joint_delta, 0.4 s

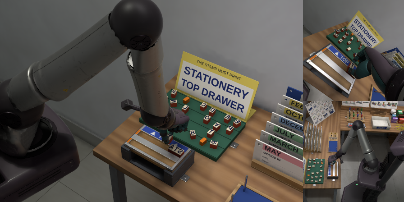R joints 44 52 22 123 -45 -19 -12, 449 -64 93, 0 0 -100, 91 42 0, 8, tips 15 30 124, 15 62 125, 7 44 64, -10 42 56, -22 41 52. Torso joints 817. Base. Camera -167 -778 1087, 46 59 -67, 77 -63 -3

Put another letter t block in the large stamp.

R499506492503500492494492t503516495i502485495m499502499r500501499l500501499 B500500500
